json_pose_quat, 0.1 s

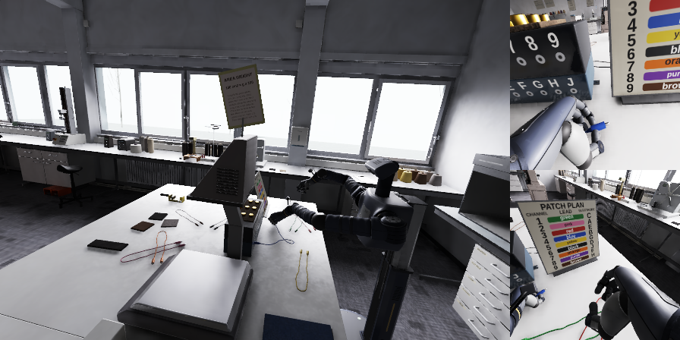R 460 -361 211, 30 37 -88, 64 -76 -10, 7, tips 18 31 107, 18 63 108, 6 43 74, -10 40 66, -22 39 60. L 635 -230 8, 15 -44 -88, -95 -32 0, 1, tips 18 -35 105, 19 -57 107, 6 -44 71, -10 -41 63, -21 -39 57. Base. Camera 594 1213 761, 14 -96 -25, -98 -16 7
{"right": {"position": [0.460, -0.361, 0.211], "rotation": [0.127, -0.915, -0.321, -0.210], "gripper": 0.007, "thumb": [0.018, 0.031, 0.107], "index": [0.018, 0.063, 0.108], "middle": [0.006, 0.043, 0.074], "ring": [-0.010, 0.040, 0.066], "little": [-0.022, 0.039, 0.060]}, "left": {"position": [0.635, -0.230, 0.008], "rotation": [0.140, 0.789, -0.565, 0.196], "gripper": 0.001, "thumb": [0.018, -0.035, 0.105], "index": [0.019, -0.057, 0.107], "middle": [0.006, -0.044, 0.071], "ring": [-0.010, -0.041, 0.063], "little": [-0.021, -0.039, 0.057]}, "base": [0.000, 0.000, 0.000]}

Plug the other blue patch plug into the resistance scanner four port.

{"right": {"middle": [0.006, 0.044, 0.074], "ring": [-0.010, 0.041, 0.065], "little": [-0.021, 0.039, 0.060]}, "left": {"position": [0.635, -0.230, 0.029], "rotation": [0.140, 0.789, -0.565, 0.197], "gripper": 0.000, "thumb": [0.018, -0.037, 0.105], "index": [0.020, -0.053, 0.106], "middle": [0.006, -0.044, 0.069], "ring": [-0.010, -0.041, 0.061], "little": [-0.020, -0.039, 0.055]}}
